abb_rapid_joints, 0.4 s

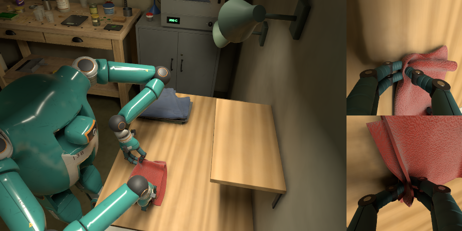R joints 62 37 -63 98 74 -71 -26, 417 -8 823, -2 36 -93, -6 93 36, 2, tips 0 -7 141, 12 12 145, -12 12 145. L joints 75 52 -96 142 -137 87 120, 289 147 833, 32 5 -95, 94 13 32, 2, tips 0 10 143, 12 -10 145, -12 -9 145. Torso joints 487. Base. Camera 682 -506 1783, -25 71 -66, 93 35 3
T_ROB_R: MoveAbsJ [62.1,37.1,-63.0,98.2,73.8,-70.8,-26.1], vmax, fine, tool0;
T_ROB_R: g_MoveTo 2.2;
T_ROB_R: Set_thumb [0.0,-7.1,141.2];
T_ROB_R: Set_index [11.5,12.5,145.0];
T_ROB_R: Set_middle [-11.5,11.8,144.9];
T_ROB_L: MoveAbsJ [75.2,51.8,-95.8,142.1,-137.2,86.7,120.4], vmax, fine, tool0;
T_ROB_L: g_MoveTo 1.7;
T_ROB_L: Set_thumb [0.0,9.5,143.2];
T_ROB_L: Set_index [11.5,-9.5,144.8];
T_ROB_L: Set_middle [-11.5,-9.0,144.5];
Set_torso [486.5];
Set_base [0.0,0.0,0.0];

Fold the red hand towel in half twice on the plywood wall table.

T_ROB_R: MoveAbsJ [62.0,36.9,-63.3,97.9,73.6,-70.8,-26.0], vmax, fine, tool0;
T_ROB_R: g_MoveTo 0.0;
T_ROB_R: Set_thumb [0.0,11.0,130.7];
T_ROB_R: Set_index [11.5,-6.9,136.2];
T_ROB_R: Set_middle [-11.5,-8.2,135.7];
T_ROB_L: MoveAbsJ [75.4,51.9,-95.5,142.5,-136.9,87.1,120.7], vmax, fine, tool0;
T_ROB_L: g_MoveTo 34.0;
T_ROB_L: Set_thumb [0.0,25.4,145.7];
T_ROB_L: Set_index [11.5,-24.0,146.4];
T_ROB_L: Set_middle [-11.5,-24.1,147.0];
Set_base [-0.2,0.0,0.0];
